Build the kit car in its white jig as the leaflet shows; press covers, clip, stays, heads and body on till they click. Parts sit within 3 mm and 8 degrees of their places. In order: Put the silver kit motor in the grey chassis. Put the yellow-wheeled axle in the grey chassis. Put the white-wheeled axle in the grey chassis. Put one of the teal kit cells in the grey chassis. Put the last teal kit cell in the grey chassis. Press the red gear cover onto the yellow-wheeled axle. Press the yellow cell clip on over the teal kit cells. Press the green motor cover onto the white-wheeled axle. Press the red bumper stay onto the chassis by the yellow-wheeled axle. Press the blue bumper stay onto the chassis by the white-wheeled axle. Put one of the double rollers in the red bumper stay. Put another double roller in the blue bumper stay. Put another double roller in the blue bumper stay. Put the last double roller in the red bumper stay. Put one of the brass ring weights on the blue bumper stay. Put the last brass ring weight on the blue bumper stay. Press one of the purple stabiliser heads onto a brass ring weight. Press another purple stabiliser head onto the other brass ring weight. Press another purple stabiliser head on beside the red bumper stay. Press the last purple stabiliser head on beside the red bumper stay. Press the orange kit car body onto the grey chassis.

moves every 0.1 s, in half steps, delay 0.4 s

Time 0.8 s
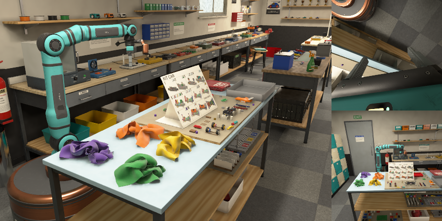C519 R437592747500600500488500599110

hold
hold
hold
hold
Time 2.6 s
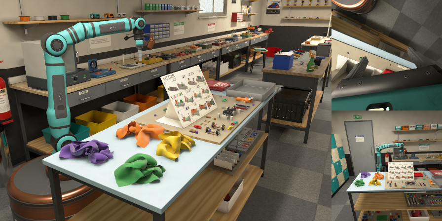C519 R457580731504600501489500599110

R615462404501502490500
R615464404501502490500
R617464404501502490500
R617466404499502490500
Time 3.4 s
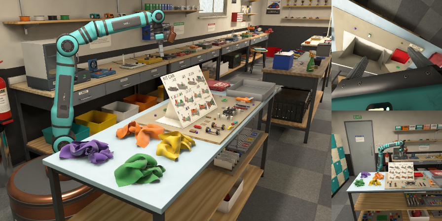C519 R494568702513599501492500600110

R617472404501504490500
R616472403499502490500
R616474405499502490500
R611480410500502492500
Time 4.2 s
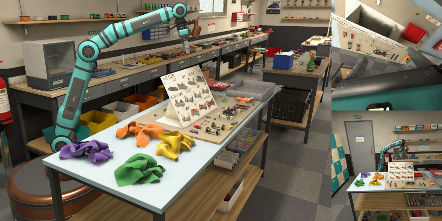C519 R531559672522598501495500600110

R515500487
R506500494500502498500
hold
hold
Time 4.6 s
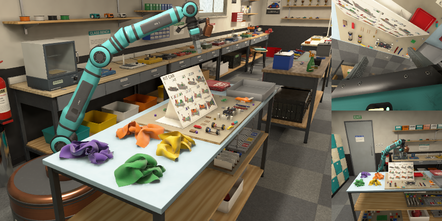C519 R546558661525597502495499600110

hold
hold
hold
hold
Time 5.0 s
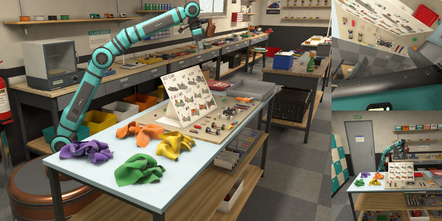C519 R548558659526597502496499600110

R494496502
R494494502
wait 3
R490490502496490500460
R480484505492476500460
R459482510482448499460
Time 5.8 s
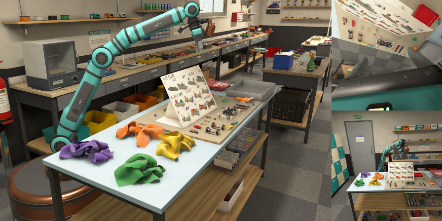C519 R548558659526597501496499600110

R443488515474424500460
R429498518469406503463
R423508519465398505500
R421520519465394505500
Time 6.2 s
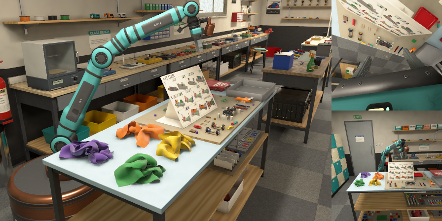C519 R546557660526597501489502599076

R420530520466394506500
R419540519465394508500
R420550518465394509500
R419562519467394512500
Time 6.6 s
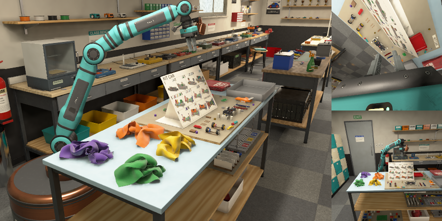C519 R536557662525597497443517581031

R420574518468394512500
R422592519468394513500
R423608518469396513500
R427622518471404515500
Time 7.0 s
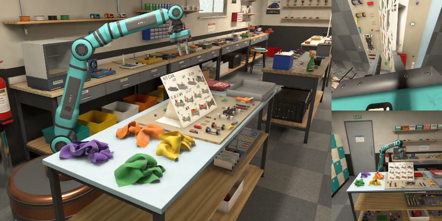C519 R524564665524597493409525532031

R434630515475414513500
R442634513479426512500
R452638512483438512500
R460642507485450509500
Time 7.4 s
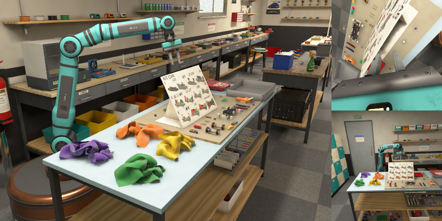C519 R512579668523597489406519473031

R467644507488458509500
R472646505491466508500
R479644504493474504500
R484638504496482504500
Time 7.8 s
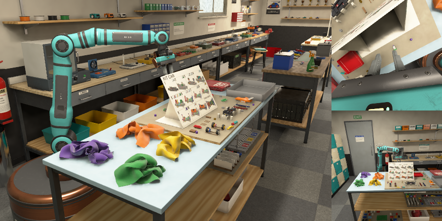C519 R503600670521597486423508436031

R488624502497488503500
R491600502
R494574499
R494544499
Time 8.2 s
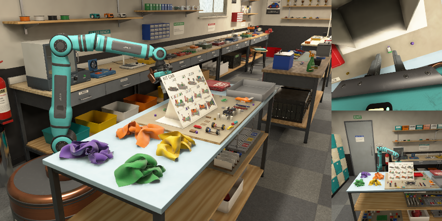C519 R500623671521597485436501423031

R497524500
hold
hold
hold
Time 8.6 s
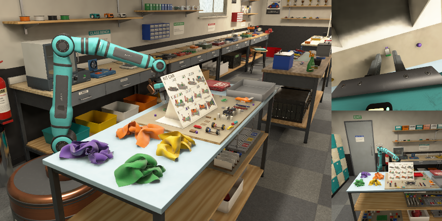C519 R499639672520597484439500421031

hold
hold
hold
R499498498
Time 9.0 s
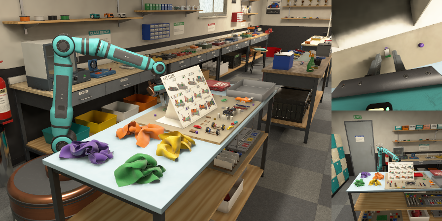C519 R498642671520597485439500421031

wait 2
R500512497
R500526497499500498500
R500536497
R499534498
R499526498
R499518498
hold
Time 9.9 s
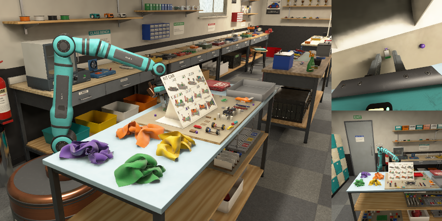C519 R499644671520597484439500421031

hold
hold
hold
R498498501500500500468
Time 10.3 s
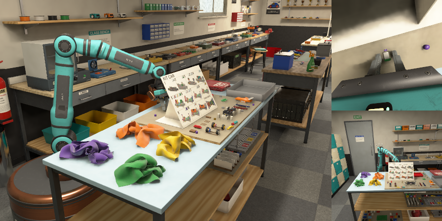C519 R499649671521597484439500421031

hold
hold
hold
R499498498
hold
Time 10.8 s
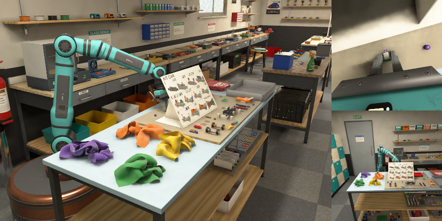C519 R499649671521597484439500421019

hold
R497486500
R494472499
R480448497
R461430495
R431420489500498500500
R405416485500496500500
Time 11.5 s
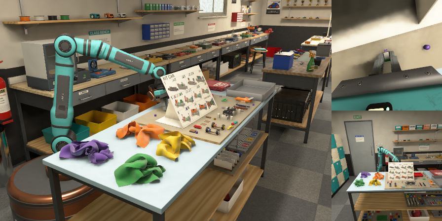C519 R499649671521597484439500421019

R387422483
R377426482500496500500
R374430481500496500500
R371434480500496500500
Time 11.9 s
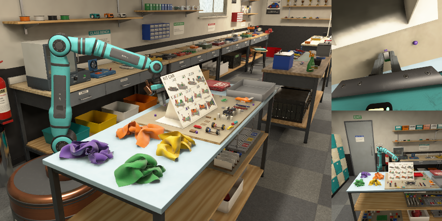C519 R492638670521596484440500420019

R370436481501496502500
R370440480501496502500
R376446480500496503500
R385454482498496501500
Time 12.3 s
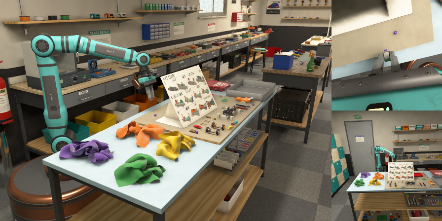C519 R474627667522596485442500419019

R410468486
R433480490
R459492494500498500500
hold
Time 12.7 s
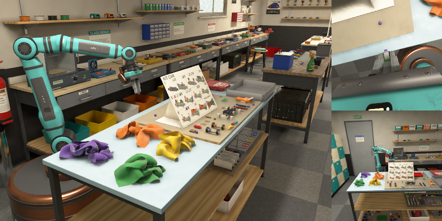C519 R454618664522596485443500418019

hold
R494500499
hold
hold
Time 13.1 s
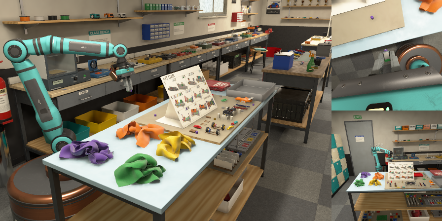C519 R444615663522596485445500417019

hold
hold
B497495500
B491487500
B485477500
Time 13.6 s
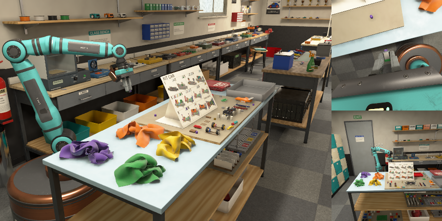C519 R443615663522596485445500417019

B479469500
B473461500
B469455499
B465449499
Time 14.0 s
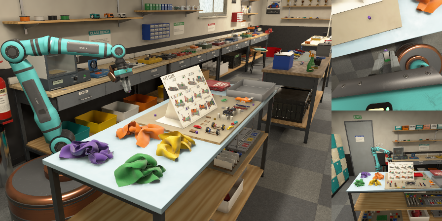C519 R441615659522596485445500417019

B463446500
B462444500
B462443499
B462444499
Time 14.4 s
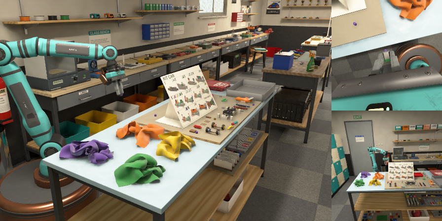C519 R432615640522596485445500417019

B464447500
B468452500
B472459500
R499498503 B477466500
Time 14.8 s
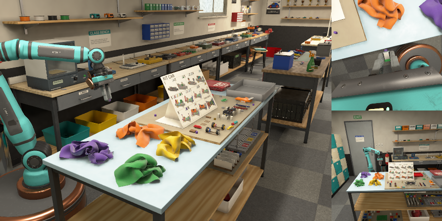C519 R419615615522596485445500417019

B482474500
B488483500
B494492500
B498497503
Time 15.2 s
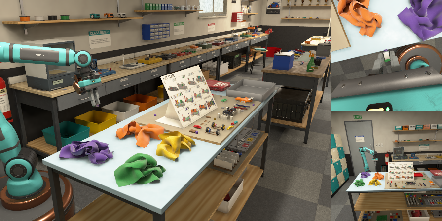C519 R408615594522596486445500417019

B497497508
B494493515
B491489523
B489485530
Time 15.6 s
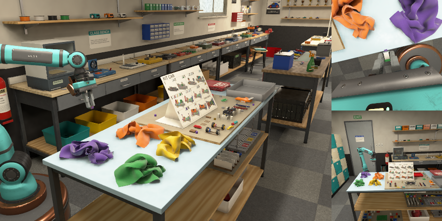C519 R404615587522596486445500417019

B486482536
B484479542
B482476549
B480473555
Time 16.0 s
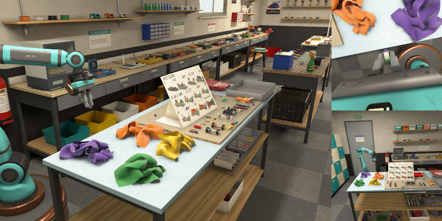C519 R401615590523596487449500414019

B477470560
B476467565
B474465569
B473463573
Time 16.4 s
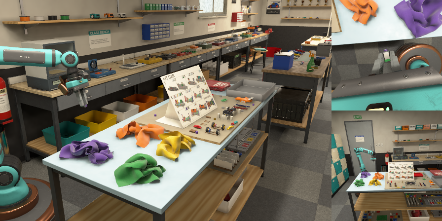C519 R393615595524596490461500408019

B472461577
B471459581
B470458583
B470457585
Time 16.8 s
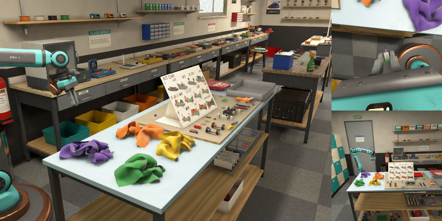C519 R379615599526596494479500402019

B469457586
B469456587
B469456587
B469456587
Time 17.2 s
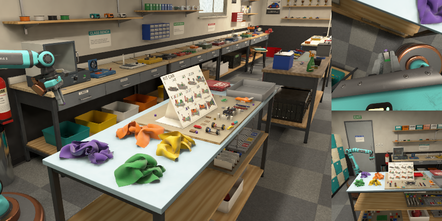C519 R361615601527596501503500400019

B469456586
B469457584
B470458582
B471460580
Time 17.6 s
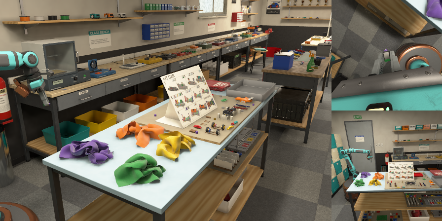C519 R342615599525596507528500404019

B472461577
B473463573
B475465569
B477468564
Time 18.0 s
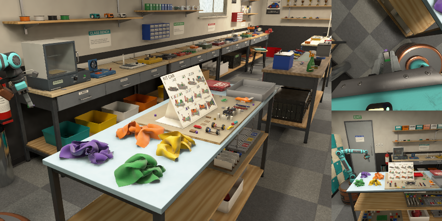C519 R325615592523596513551500414019

B478471559
B480473554
B482476549
B484479542
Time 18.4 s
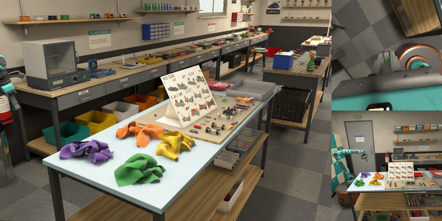C519 R312615583519596518568500427019

B486483535
B489486529
B492489523
B494492515
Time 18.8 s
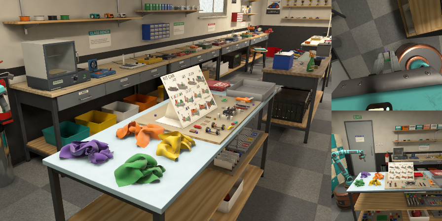C519 R304615575516596521578500438019

B497496508
hold
hold
hold
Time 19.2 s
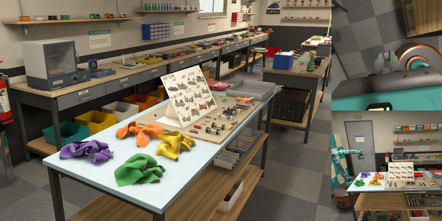C519 R300615570515596522583500444019

hold
hold
B498497500
B494492500
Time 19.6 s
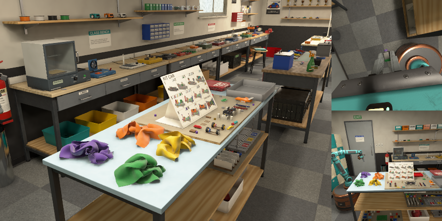C519 R300615570515596522584500445019

B489487500
B484482500
B479476500
B475471500
B471466500
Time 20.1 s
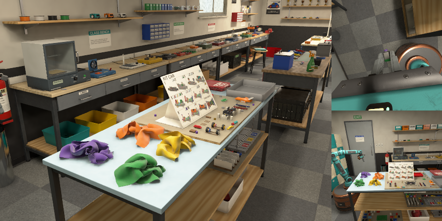C519 R302615569515596522584500445019

B468462500
B465458499
B462454499
B458451500
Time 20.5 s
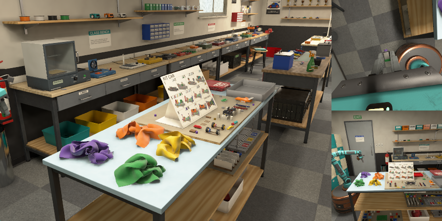C519 R314615561515596522584500445019

B456448500
B455446499
B454445499
B452444500
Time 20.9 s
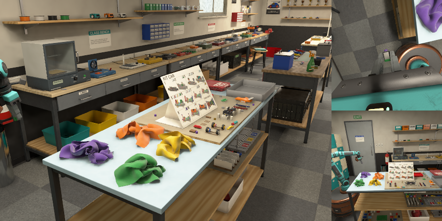C519 R334615548515596522583500445019

B451443500
B452443500
B453444499
B453445499
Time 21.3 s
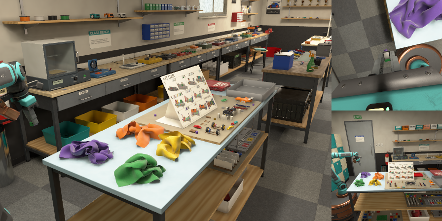C519 R359615532515596522583500445019

B454446500
B457448500
B459452500
B462455499
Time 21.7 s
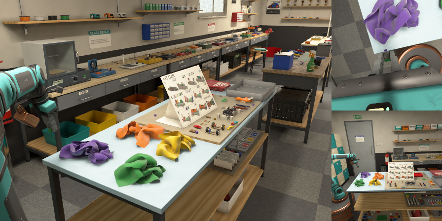C519 R386615515515596522583500445019

B465458499
B468462500
B472467500
B476472500
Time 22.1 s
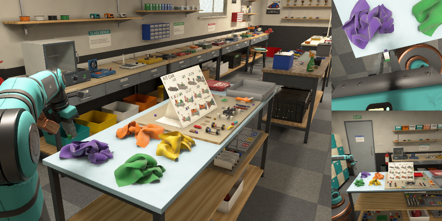C519 R409615499514596522583500445019

B480477500
B485482500
B490487500
B494493500
